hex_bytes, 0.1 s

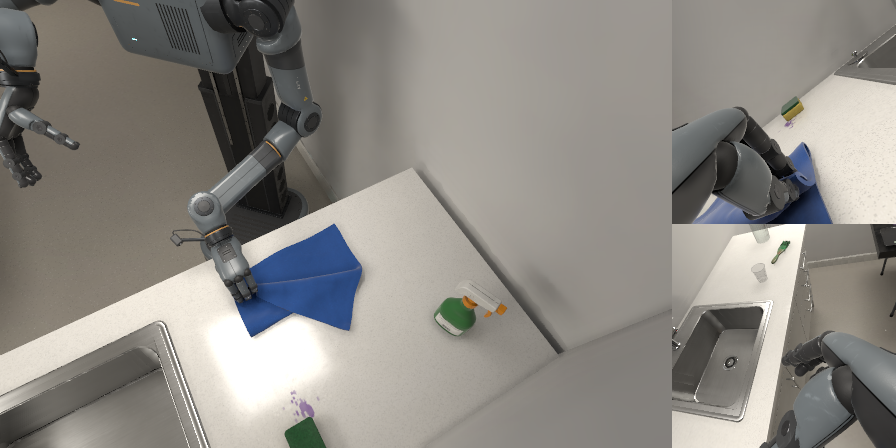R -517 626 466, 57 65 -51, -82 41 -40, 96, tips 17 -13 122, 29 106 124, 6 107 125, -18 107 121. L -199 940 319, 23 89 -38, -47 45 76, 0, tips 16 -36 123, 24 -51 125, 6 -51 126, -13 -48 121. Camera 1890, 2 88 48, 100 -3 0

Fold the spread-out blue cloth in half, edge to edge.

8008008008008008000008008008008008008008008008008008008007F9806809800800800FFF800800800800800800800800800800800800
